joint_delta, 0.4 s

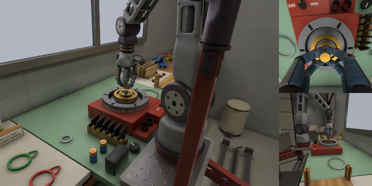R joints 20 1 136 -1 43 -108, 611 -119 160, -1 -1 -100, 2 100 -1, 4, tips 19 -10 145, 18 10 145, -18 9 145, -18 -11 145. Torso joints 356. Base. Camera 182 518 486, 44 -79 -43, -85 -52 6

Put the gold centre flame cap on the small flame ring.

R500503502509493478496t499505498i500490495m500492497r500510496
